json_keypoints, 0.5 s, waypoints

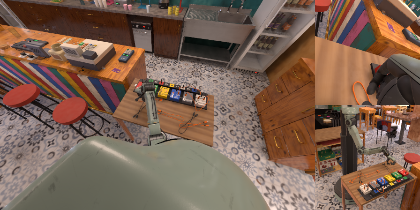R 441 484 81, 5 -6 -100, 25 97 -4, 6, tips 22 38 129, 24 75 130, 8 52 90, -13 48 80. Base. Head 38 57. Camera 86 43 817, 44 34 -83, 61 -79 0
{"arm": {"points": [434.7, 491.3, 200.5, 438.0, 471.7, 81.4, 444.4, 496.8, 80.3], "thumb": [22.1, 38.4, 128.8], "index": [23.7, 74.6, 130.5], "middle": [7.9, 52.3, 89.7], "ring": [-13.4, 48.3, 79.7]}, "base": [0.0, 0.0, 0.000], "head": [0.655, 0.988]}

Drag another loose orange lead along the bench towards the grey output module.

{"arm": {"points": [483.2, 560.7, 199.1, 487.7, 548.4, 79.2, 478.8, 572.4, 79.1], "thumb": [22.0, 38.1, 128.7], "index": [23.6, 74.3, 130.5], "middle": [7.9, 52.3, 89.8], "ring": [-13.4, 48.3, 79.4]}, "head": [0.653, 0.988]}
